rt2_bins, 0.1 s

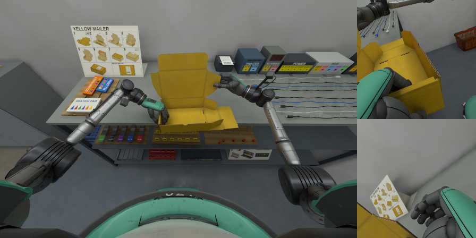R 579 -177 1011, 0 100 -3, 100 0 -1, 30, tips 15 24 124, 21 69 125, 4 69 125, -12 70 122, -27 72 109. L 436 85 874, -36 -18 -92, -7 98 -16, 5, tips 16 -37 124, 20 -57 125, 4 -57 124, -13 -57 121, -28 -58 110. Base. Head 0 50. Camera 98 -1 1361, 60 0 -80, 0 -100 0

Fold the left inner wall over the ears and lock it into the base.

0 120 130 127 116 128 128 176 128 128 128 128 128 128 128 128 128 128 128 128 128 128 128 128 128 128 128 128 128 255 128 128 128 128 128 128 128 128 128 128 128 128 128 128 128 128 128 128 128 128
